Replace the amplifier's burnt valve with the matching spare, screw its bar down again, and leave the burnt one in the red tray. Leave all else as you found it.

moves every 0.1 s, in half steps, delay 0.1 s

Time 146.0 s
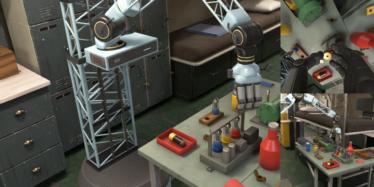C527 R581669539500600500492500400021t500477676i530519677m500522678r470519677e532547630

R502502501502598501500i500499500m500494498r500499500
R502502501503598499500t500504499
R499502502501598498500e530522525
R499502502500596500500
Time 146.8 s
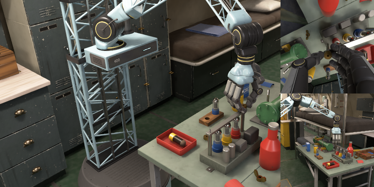C527 R581669539500600500401500488022t500478676i530518677m500523678r470519677e543555639

R501502503500594500500t500501500i500501501r500501501
R501502503502594501500t500501500m500496499r500501500
R502500501502594501500i500501501
R500502500503594499500t500500499i500501500r500501500e523530517
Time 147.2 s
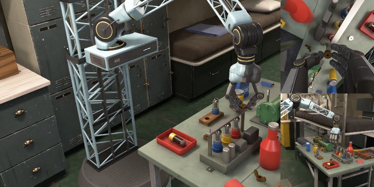C527 R581669539500600500415500553023t500477676i530520678m500523678r470520678e547561642

R500500500500592500500m500497499
R498502499500592500500
R498500499500568500500t500503500m500497499
R496500498500534500500t500506498i500498499m500496499r500498499
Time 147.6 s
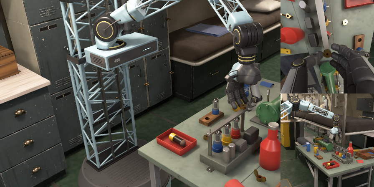C527 R581669539500600500456500590022t500476676i530520678m500522678r470520678e551565645

Rt500508498
R497500501m500496499
Rt500506498
R497500501502496501500t500503499m500498499
R497498501502494501500t500499500i500501500m500499500r500501500
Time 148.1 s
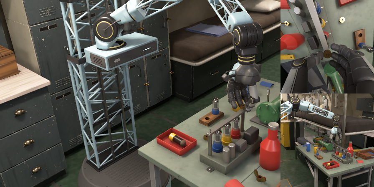C527 R581669539500600500464500593021t500477676i530518677m500522678r470519677e551566645

R496498500500472500500m500501500
R493496501498438499500t500499500i500502500m500501500r500502500
R493494501500414500500t500499500i500502500m500502500r500502500e467454478
R496496500500408500500t500499500i500503500m500502500r500503500
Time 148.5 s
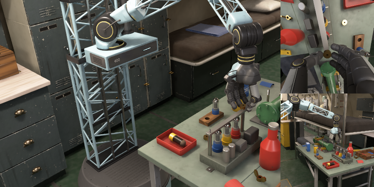C527 R580669539500600500438500579025t500474676i530520677m500523678r470520677e548561643

R498496499500406500500t500497499i500504500m500503500r500504500
R502498501498406499500
R502498501498406499500
R500498500500406500500t500499500i500502501m500501500r500502501
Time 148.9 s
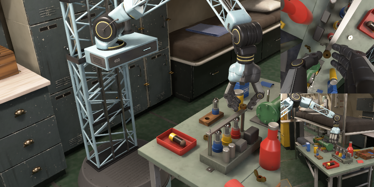C527 R580668539500600500403500524031t500472675i530524677m500525678r470524677e542554639

R500500500500406500500i500502501
R500500500500406500500r500502501
R500500500498406499500
R500498500498404499500i500501500e476482481
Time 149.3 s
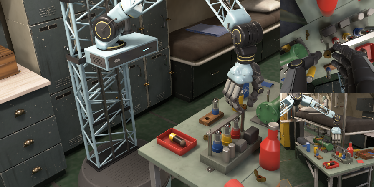C527 R580668539500600500409500458032t500471676i530525678m500526678r470526678e537549634

R500500500500404500500
R500498500500404500500
R498498499500402500500
R498500499500402500500
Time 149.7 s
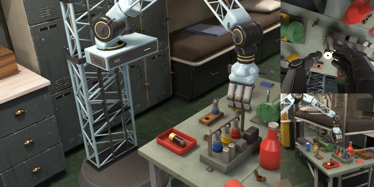C527 R580668539500600500456500410032t500471676i530526678m500526678r470526678e531546629

R500500500500402500500
R500498500500404500500
R500498500500402500500e475488478
R500500500500402500500
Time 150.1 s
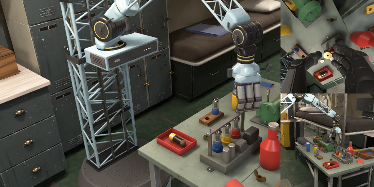C527 R580668539500600500524500403032t500471676i530526678m500526678r470526678e525543624

R500500500500402500500
R500500500500404500500
R498498499500404500500
R500500500500402500500
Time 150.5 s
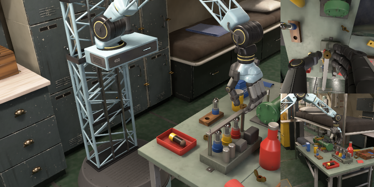C527 R581668539500600500581500441032t500471676i530526678m500526678r470526678e520541619

R500500500500400500500
R500500500500398500500
R500500500500398500500
R500500500501398498500e473500474
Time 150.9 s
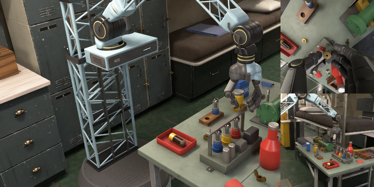C527 R581668539499600500600501509032t500471676i530526678m500526678r470526678e513541613

R500500500500398500500
R500498500500398500500
R500498500500398500500
R498500499500398500500
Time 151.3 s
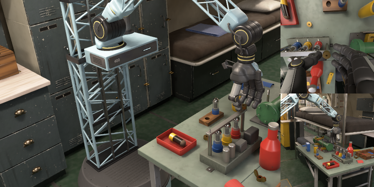C527 R581668539500600500568500573032t500471676i530526678m500526678r470526678e508541608

R500502500500398500500
R500504500500400500500
R498504499500402500500
R498504499500432500500
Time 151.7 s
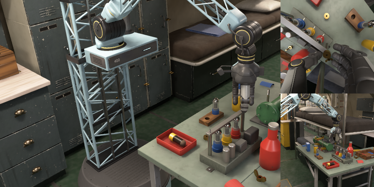C527 R581669539500600500503500600032t500471676i530526678m500526678r470526678e502542601

R500502500500470500500
hold
hold
R499500502i500499500m500499500r500499500
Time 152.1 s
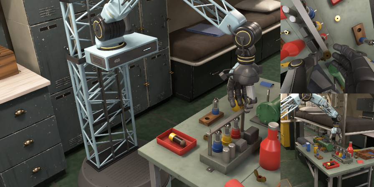C527 R581669539499600500481500598032t500471676i530526678m500526678r470526678e501543600

R498500504501504498500t500504500i500496500m500495500r500496500
R499498502500506500500i500495500r500495500
R498498499500514500500t500504500m500496500
R500500500500544500500t500501500i500501500m500499500r500500499
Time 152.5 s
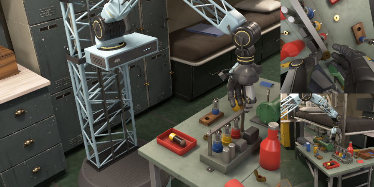C527 R581669539500600500484500599025t500474676i530522678m500522678r470522678e501542601

R500500500500576500500t500502499i500500499m500499499r500500499
R502500501500596500500t500505498i500498499m500497499r500498499
R502500501500600500500t500507498e533494531
R500500500500600500500i500497500m500497499r500497500
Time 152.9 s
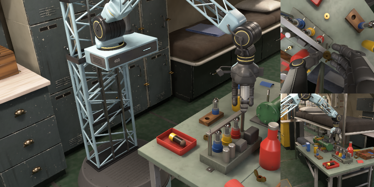C527 R581669539500600500537500593023t500475675i530521677m500521678r470521677e506541606

R502498501500600500500m500496499
R502498501500600500500t500505499i500498500r500498500
R502498501500600500500t500506499
R502498501501600498500m500495499
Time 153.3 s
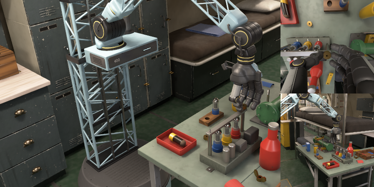C527 R581669539500600500589500546021t500476675i530519677m500521678r470519677e512541611

R502500501501600498500t500506498i500499500r500499500e533502531
R502500501500600500500
R504500502500600500500t500506498i500499500m500494498r500499500
R502500501500600500500r500499500
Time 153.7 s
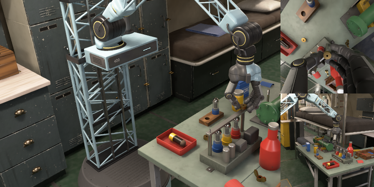C527 R581669539500600500599500486021t500477675i530518677m500521678r470518677e517541616

R502500501500600500500
R502500501500600500500
R501500503500602500500m500495499
R499500502502602501500
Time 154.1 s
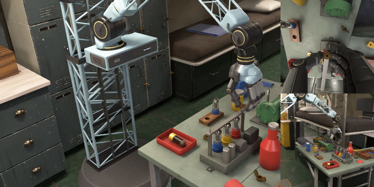C527 R581669539500600500558500419021t500477675i530517677m500521678r470517677e524543623

R501500503502600501500t500505499
R500500500500600500500t500504499e532514528
R500500500500598500500t500503499i500501500m500495498r500501500
R499500502500596500500t500502500m500495499
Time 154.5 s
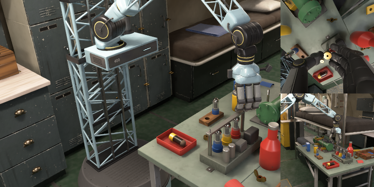C527 R581669539500600500499500400021t500477675i530517677m500522679r470517677e528545627

R499500502500596500500t500501500m500495499r500502501
R497500501500596500500m500495499e529520527
R498502499502596501500i500501501
R499502502502596501500t500501500m500496499
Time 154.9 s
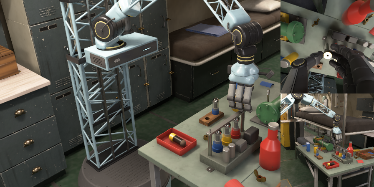C527 R580669539500600500430500429022t500477676i530518677m500522679r470519678e536549633

R499502502500598500500
R499502502500598500500t500500499r500501500
R499502502500596500500i500501500e528524524
R500502500500596500500
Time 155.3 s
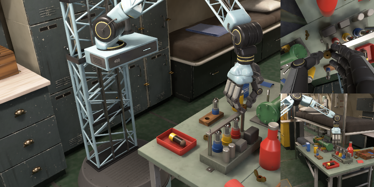C527 R580669539500600500400500490023t500476676i530519678m500522679r470519678e541554638

R499500502500594500500t500502500i500500499m500496499
R500500500501594498500t500505499i500498499m500495498r500498499
R500500500503592499500t500508498i500497499m500493498r500497499e525528518
R500500500502592501500
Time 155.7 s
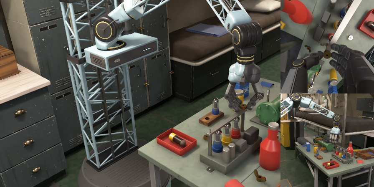C527 R580669539500600500412500547023t500476676i530519677m500522679r470519678e544557641

R500500500502590501500t500506498m500494498
R497500501500564500500t500504498m500495498
R497500501500528500500t500503499i500501500r500501500
hold
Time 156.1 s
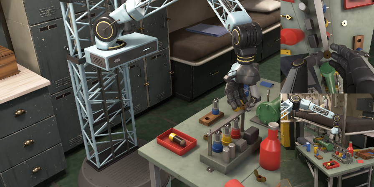C527 R580669539500600500455500589022t500476676i530517677m500521678r470517677e549562644

Rt500505499
Ri500499500r500499500
R499500502500498500500t500502499i500499500m500498499r500499500
R499498502500492500500t500499500i500499500m500501500r500499500
R497496501500464500500i500501500r500501500
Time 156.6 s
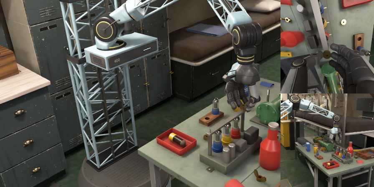C527 R580669539500600500454500589023t500475676i530517677m500521678r470517677e549562644

R498496499500432500500t500499500i500502500m500501500r500502500
R498496499500412500500t500499500i500503500m500502500r500503500e481478485
R500496500498406499500t500498500i500503500m500503500r500503500
R502498501498406499500t500496500i500504500m500504500r500504500
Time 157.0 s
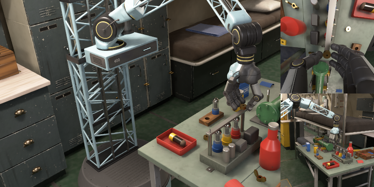C527 R580668539500600500423500564026t500474676i530519677m500522678r470519677e546559641

R500498500500406500500
R498498499500406500500t500499500i500504501r500504501
R501500498500404500500i500504501r500504501
R500498500498404499500e478480482
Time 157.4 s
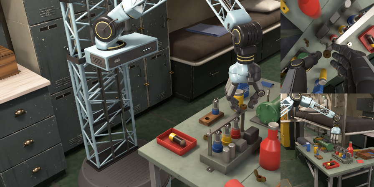C527 R580668539500600500400500494033t500470676i530524677m500526678r470523677e539552636

R500500500498402499500
R500498500498404499500
R500498500500404500500i500501500r500501500
R498500499500404500500
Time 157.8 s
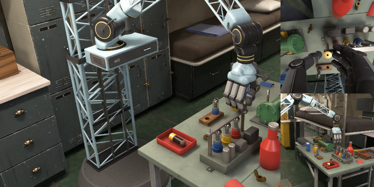C527 R580668539500600500427500432032t500471676i530526678m500526678r470525678e534548632

R500500500500402500500
R499500502500404500500
R500498500500404500500e477486479
R500498500500404500500
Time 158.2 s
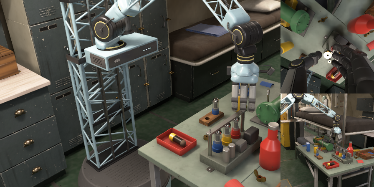C527 R580668539500600500479500402032t500471676i530526678m500526678r470526678e530545628

R502500501500402500500
R500500500500402500500
R501500498498400499500
R501498498498400499500
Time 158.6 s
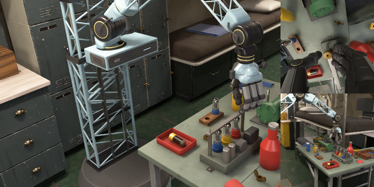C527 R581668539500600500554500416032t500471676i530526678m500526678r470526678e523542622

R500500500500400500500
R500500500500400500500
R500500500500400500500e475498475
R500498500500400500500
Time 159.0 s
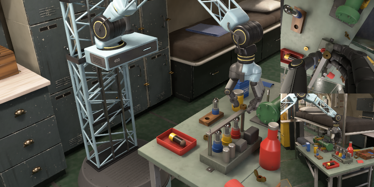C527 R581668539500600500596500472032t500471676i530526678m500526678r470526678e517541616

R500500500500400500500
R498500499500400500500
R498500499500400500500
R500498500500400500500
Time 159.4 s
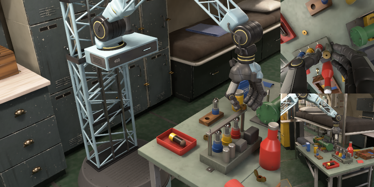C527 R581668539500600500594500534032t500471676i530526678m500526678r470526678e512541612

R499500502500400500500
R497500501500398500500
R497500501500398500500
R498502499500400500500e475504475
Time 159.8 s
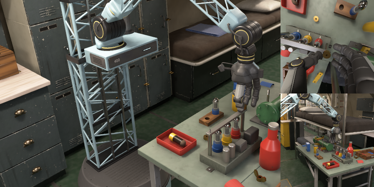C527 R581668539500600500540500592032t500471676i530526678m500526678r470526678e505541605

R497504501500400500500
R499504502500422500500
R500502500500460500500
R500502500
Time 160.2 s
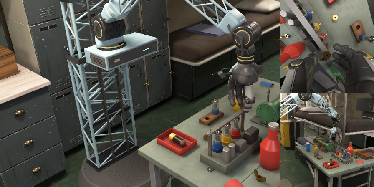C527 R580669539500600500481500598032t500471676i530526678m500526678r470526678e501542601

hold
hold
R498498499500502500500t500504500i500497500m500496500r500497500
R500498500500504500500t500506500i500496500m500494500r500495500
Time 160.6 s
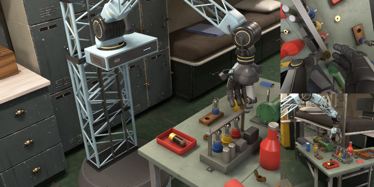C527 R581669539500600500479500598032t500471676i530526678m500526678r470526678e501542601

R500500500500506500500i500496500
R500500500500512500500t500501499i500501500m500499499r500501500
R500500500500542500500t500503498i500500499m500499499r500500499
R502500501500576500500t500506497i500499499m500497498r500499499
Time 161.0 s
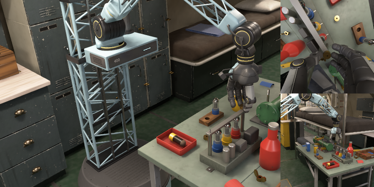C527 R580669539500600500484500599025t500474676i530523678m500522678r470522678e501542601

R502500501500596500500t500507497i500497499m500497499r500497499
R502500501500598500500
R500500500500598500500t500506499
R500498500500600500500
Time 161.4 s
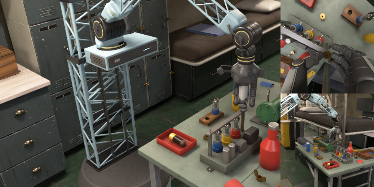C527 R581669539500600500550500587022t500477675i530521677m500521677r470521677e507541607

R501498503500600500500m500497499e532496533
R501500503500600500500i500499500m500496499r500499500
R503500504500598500500
R502500501500598500500t500506498
